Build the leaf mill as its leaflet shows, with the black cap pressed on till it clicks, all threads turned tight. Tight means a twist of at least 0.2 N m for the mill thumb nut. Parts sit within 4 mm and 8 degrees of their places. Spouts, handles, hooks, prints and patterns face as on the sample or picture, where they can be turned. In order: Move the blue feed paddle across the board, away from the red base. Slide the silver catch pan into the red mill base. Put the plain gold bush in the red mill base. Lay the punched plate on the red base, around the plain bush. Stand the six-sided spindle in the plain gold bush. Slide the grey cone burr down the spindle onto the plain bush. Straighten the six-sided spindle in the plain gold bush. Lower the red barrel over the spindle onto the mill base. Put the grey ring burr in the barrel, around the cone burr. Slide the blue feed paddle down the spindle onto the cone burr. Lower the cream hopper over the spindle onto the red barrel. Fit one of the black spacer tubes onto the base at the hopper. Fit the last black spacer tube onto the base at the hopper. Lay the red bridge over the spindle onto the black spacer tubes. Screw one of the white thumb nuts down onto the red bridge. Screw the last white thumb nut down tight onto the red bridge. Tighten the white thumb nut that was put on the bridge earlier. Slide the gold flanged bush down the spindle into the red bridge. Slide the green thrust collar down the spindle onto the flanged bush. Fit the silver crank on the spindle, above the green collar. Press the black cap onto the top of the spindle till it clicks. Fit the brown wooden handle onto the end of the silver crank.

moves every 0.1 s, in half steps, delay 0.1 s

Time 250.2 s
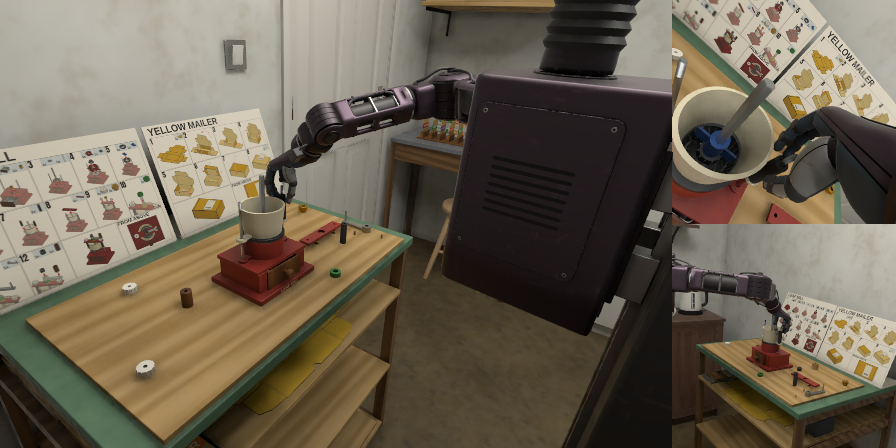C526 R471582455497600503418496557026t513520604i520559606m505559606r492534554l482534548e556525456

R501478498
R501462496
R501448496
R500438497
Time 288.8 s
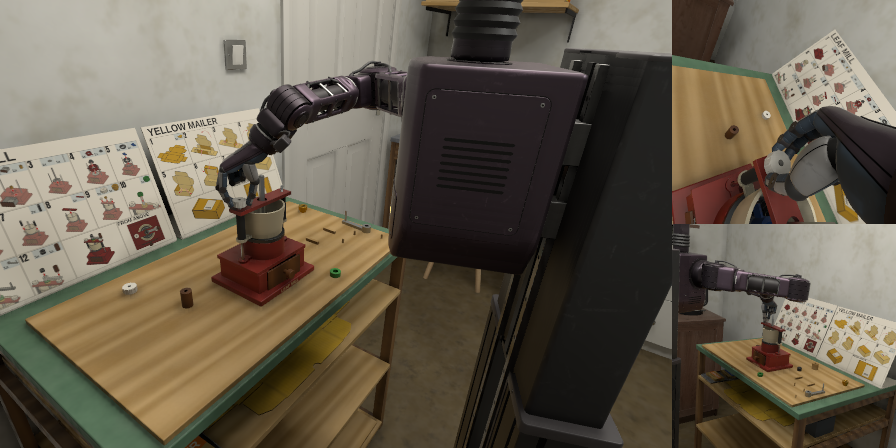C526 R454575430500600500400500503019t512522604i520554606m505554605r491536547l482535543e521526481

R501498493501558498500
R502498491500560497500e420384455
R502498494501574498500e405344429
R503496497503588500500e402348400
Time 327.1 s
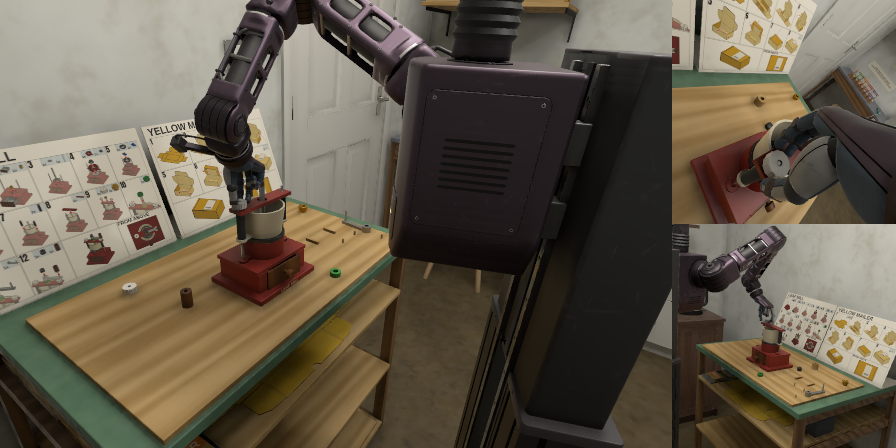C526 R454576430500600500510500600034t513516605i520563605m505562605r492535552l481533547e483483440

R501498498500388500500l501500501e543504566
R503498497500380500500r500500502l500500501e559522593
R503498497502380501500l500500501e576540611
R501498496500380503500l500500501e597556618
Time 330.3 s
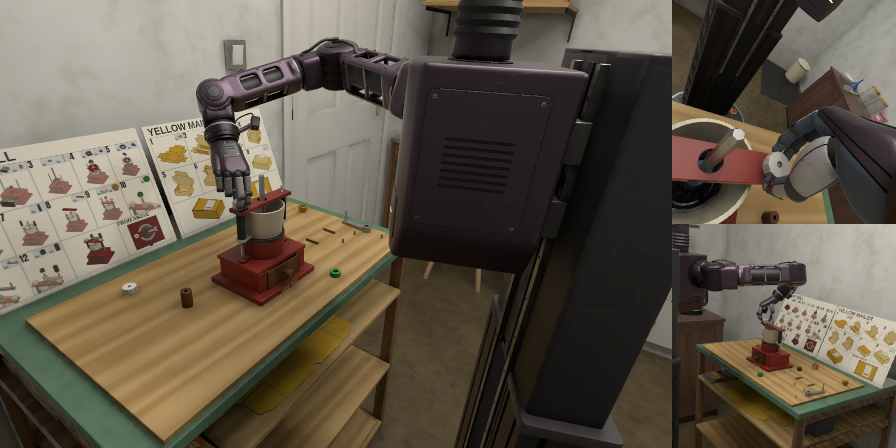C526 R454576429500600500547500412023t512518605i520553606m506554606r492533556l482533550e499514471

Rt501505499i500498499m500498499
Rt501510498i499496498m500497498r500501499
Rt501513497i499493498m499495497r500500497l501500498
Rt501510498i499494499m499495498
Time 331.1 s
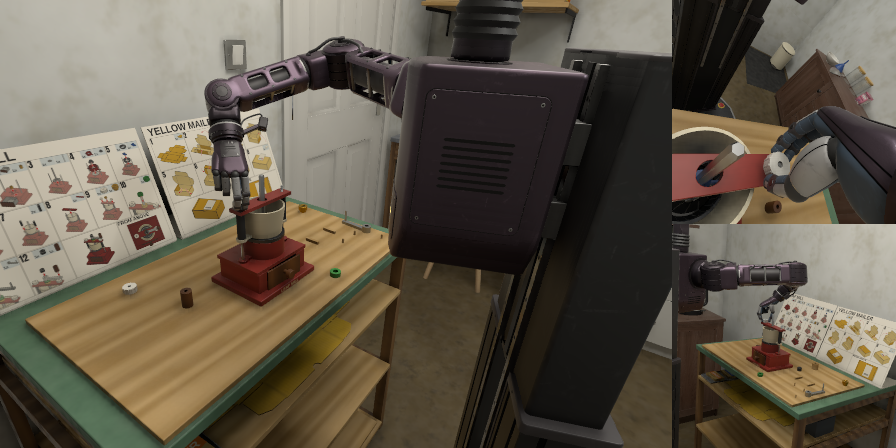C526 R454576429500600500523500403020t512520604i520552606m505553606r492533552l482533547e503514473

R500500500500616500500t502511498i499493498r500500498l501501498
R500500500500606500500t502512498m500492497r500500498
R500500500500598500500r500500498l500501498
R503500500499590502500i498492497r500501498e542496510
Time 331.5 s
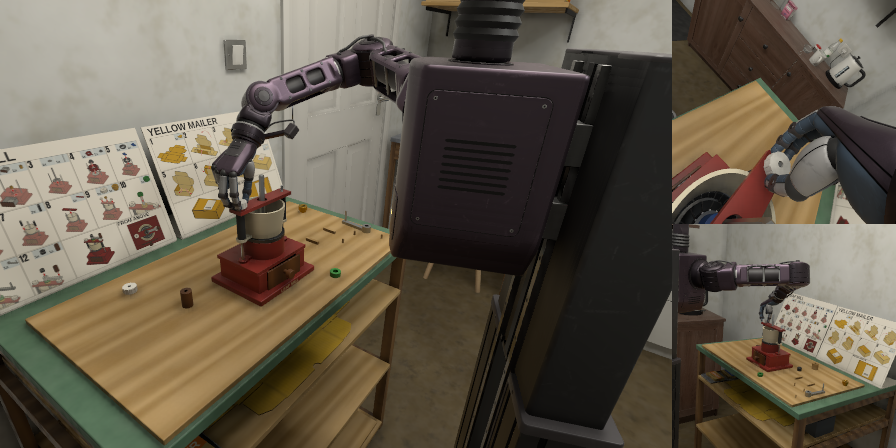C526 R454576429500600501450501414019t511521604i521552606m505554606r492533550l483534545e518512479

R503500500499586502500e532514509
R503500500500584500500e523528510
R503500500500590500500
R503500500500598500500t503510497r499501499l500501499
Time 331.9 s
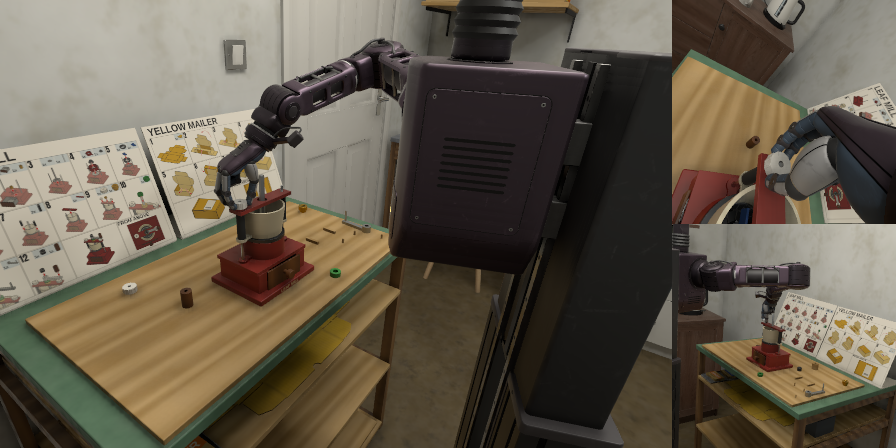C526 R454576429501600500410501456019t511522605i520553605m505554606r492534548l482534544e524514481

R503500500502604501500
R503500500502612501500e426492479
R503500497500618500500e396460458
R502500494500622500500e369396419
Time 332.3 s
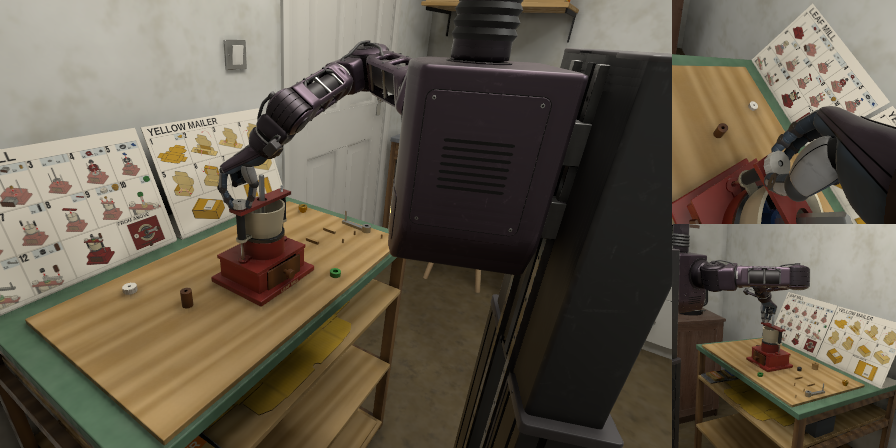C526 R454576429500600499403500526019t512522604i520553606m505554606r491535547l482535543e516515479

R503500497501624498500e366360380
R506498500504624498500e386370362
R506498500504624498500e412406366
R507498501504624498500e432428370
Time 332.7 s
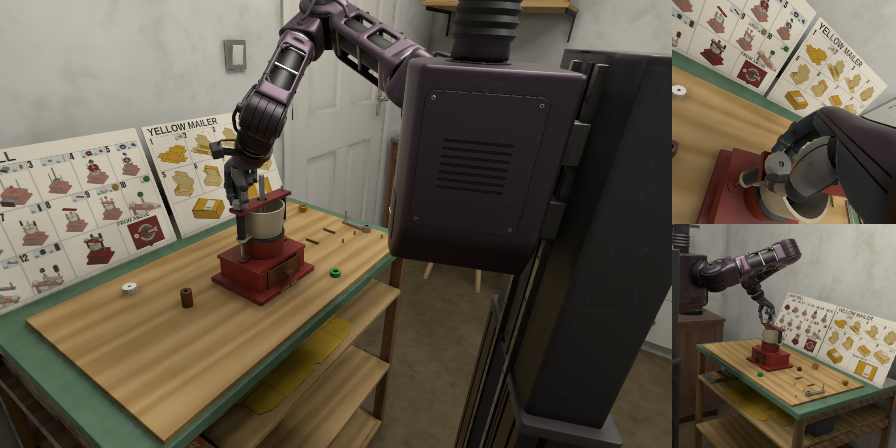C526 R454576430500600499454501589019t512522604i520553605m505554606r491535547l482535543e492494460

R507498498501606498500e454448391
R505498497502564501500
R504498495500524500500
hold
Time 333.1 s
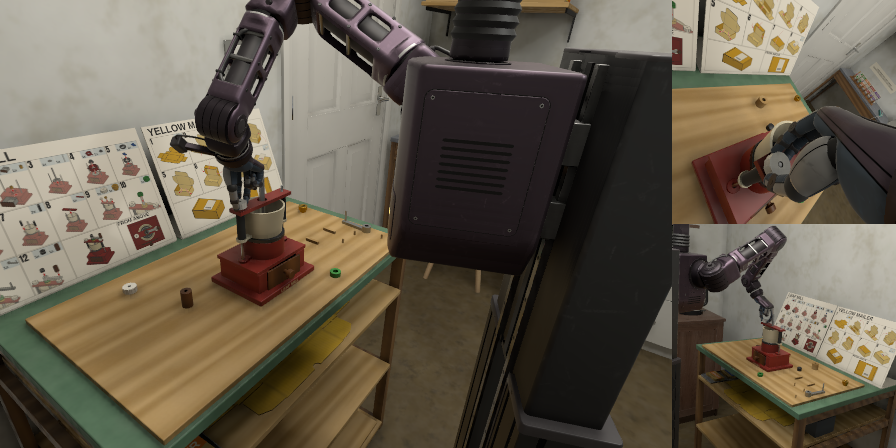C526 R454576430499600500512500599019t513521604i520552605m505553606r491535547l482535543e483483440

R504498495
Rt501509498i499494498m500493497r500501500
Rt500504499i499497499m500497499
Rt500499500i500501500m500501500r500499500
Rt500497500i500503500m500503500r500499500
Rt500495500i500504500m500504500
Rt500491500i500511500m500511499r500500503l500499503
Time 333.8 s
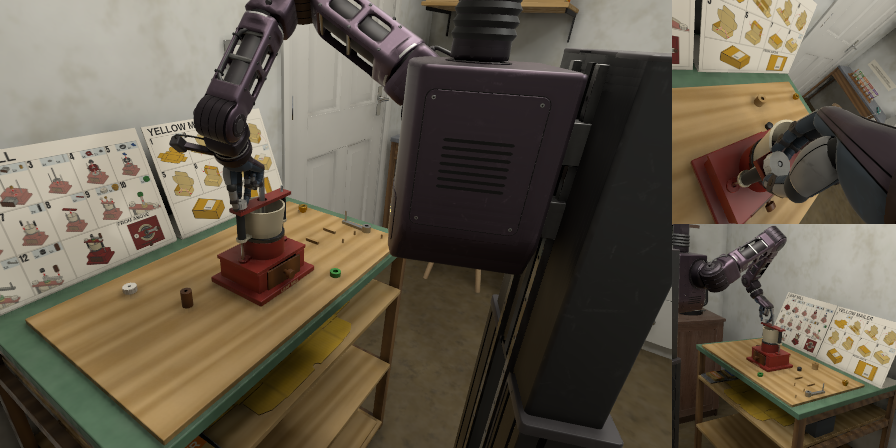C526 R454576430500600499512501599023t513520604i521554605m506556606r491535547l482535543e482483440

Rt500495500i500512499m500509499r500499503
R501500498i499507500m500506500r500499506l501498505
R501500498500498500500t500501500m500501500l500499503
R501500498502464501500i500499500l500500502
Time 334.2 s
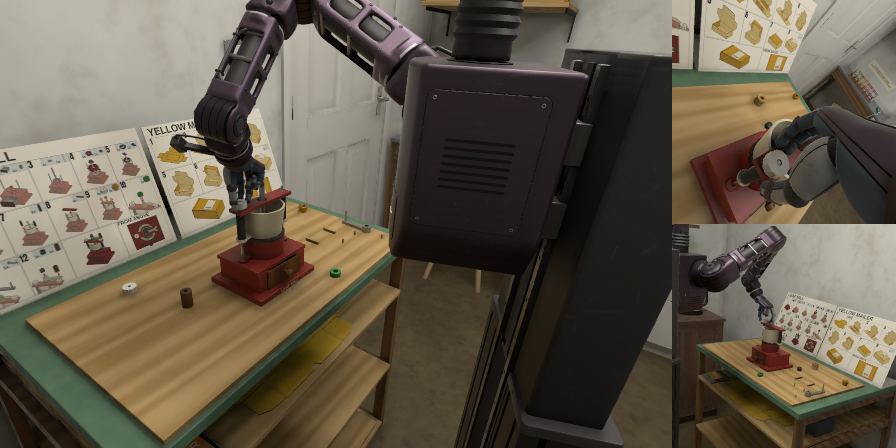C526 R454576430500600500512501599040t513513604i520566605m506565605r492534551l482534546e482483440

R501498498502420501500i500499500r500500502l500500501e524496534
R503498497500392500500l500500501e542506565
R500498497500382500500e556522591
R500500497500382500500r500500501l500500501e573538605
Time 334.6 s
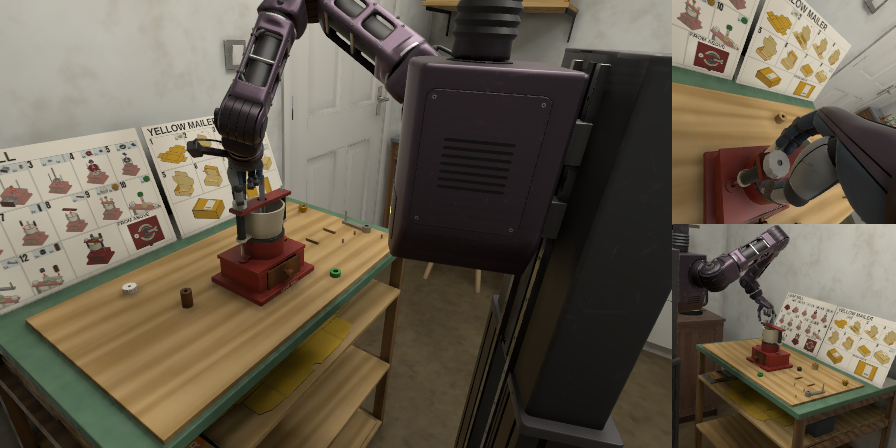C526 R454576430500600500468500595038t513514604i520565605m506565605r492533554l482533548e487483446

R500500497500384500500e592552616
R501498496499384502500l501500501e608562611
R500498497500384503500e615566599
R501498498500388503500e605560572
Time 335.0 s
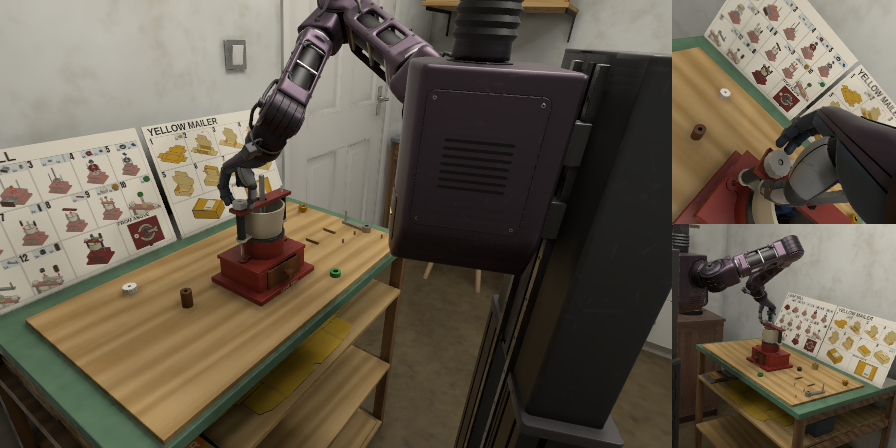C526 R454576429501600499410501543038t513514604i520565605m506565605r492533555l482533549e503492467

R501500498502400501500
R500500497500408500500
R497498497500418500500
R498498499499428502500e518518510
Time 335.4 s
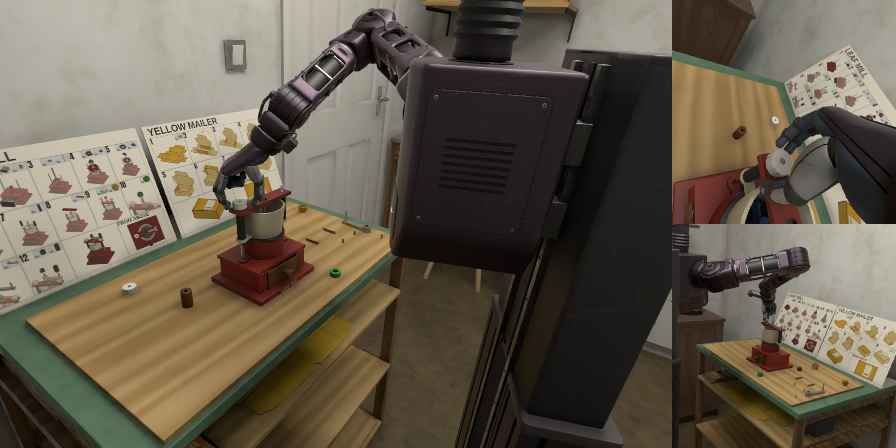C526 R455576429501600501404501473038t513514604i520565605m506565605r492533555l482533550e519500477

R498498499499432502500e508526509
R498500499502430501500e499544510
R500500497502422501500e494558510
R503500497500420500500e486560507
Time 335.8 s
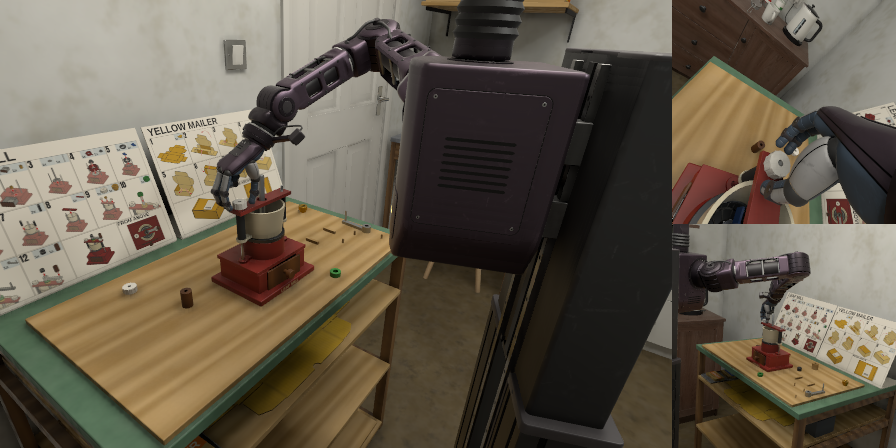C526 R454576430500600500427500432038t513514604i520565605m506565605r492533555l482533550e521505479

R503484497497442500500
R501466496499472502500
R501446496
R504436495
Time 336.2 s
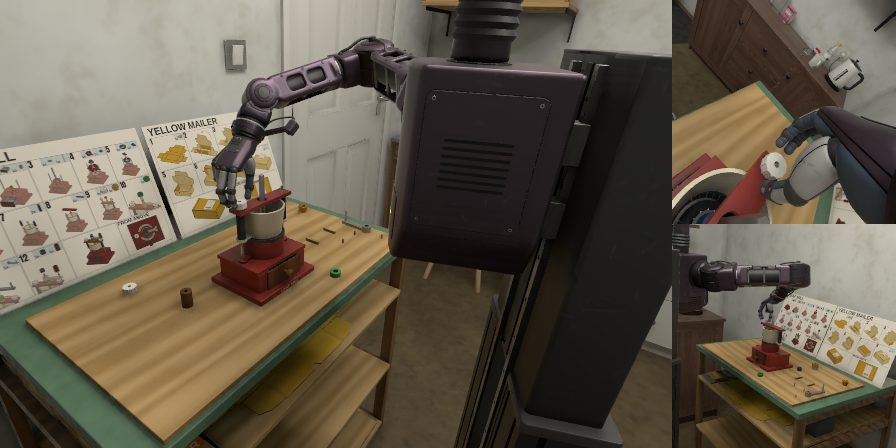C526 R454573430500600500459499409038t513514604i520565605m506565605r492533555l482533550e519513480

R503442497
R501458498
R500476497
R500490497
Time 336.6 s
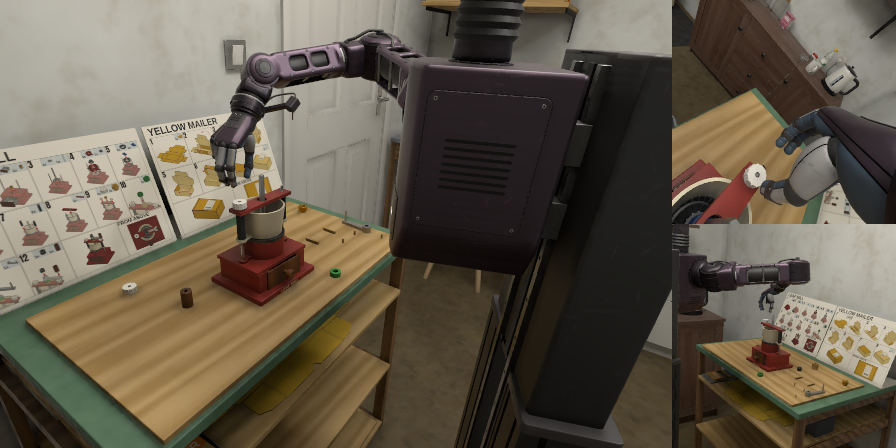C526 R454562429499600500459500409038t513514604i520565605m506565605r492533555l482533550e521510480

hold
hold
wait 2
B501502506
B504506519
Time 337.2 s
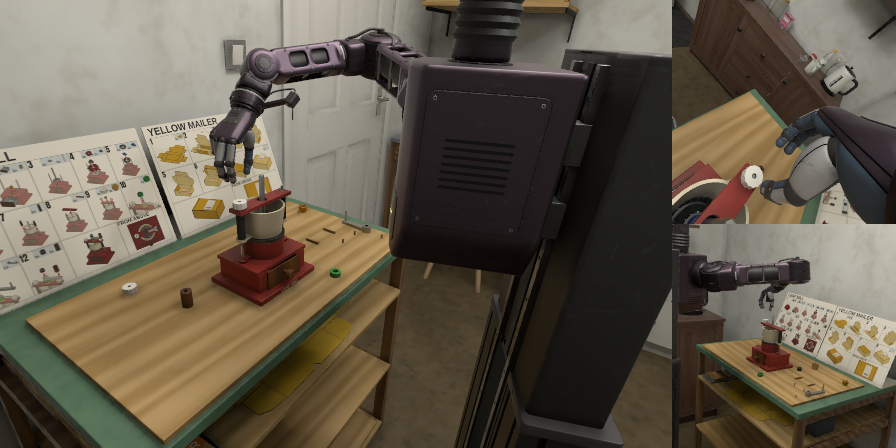C526 R454561429499600500459500409038t513514604i520565605m506565605r492533555l482533550e521509480

B507512534
B510517549
B513521560
B514524568
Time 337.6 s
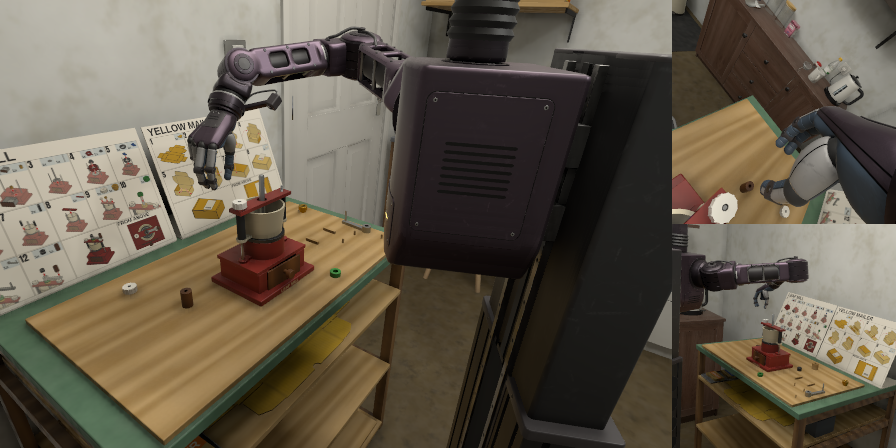C526 R445561417499600500468499405038t513514604i520565605m506565605r492533555l482533550e506509473

B515525571
B514525572
B514523568
B512521561
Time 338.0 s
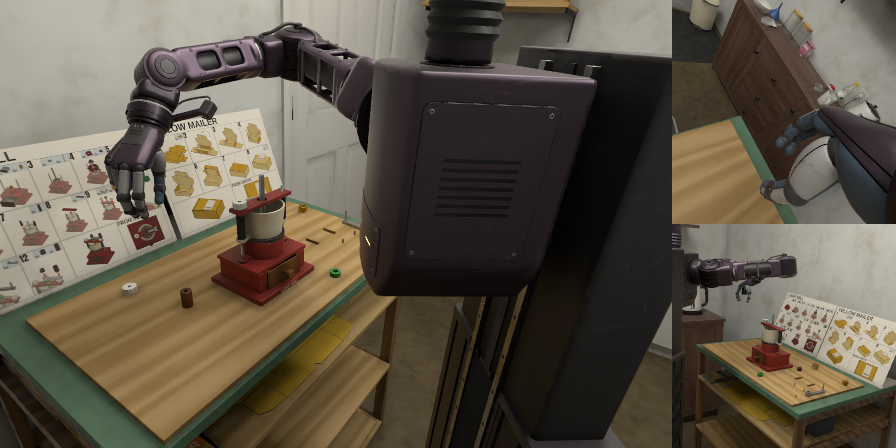C526 R428561384499600500488500401038t513514604i520565605m506565605r492533555l482533550e476509452

B511518551
R504498501500500500500 B508513539
B505508524
hold
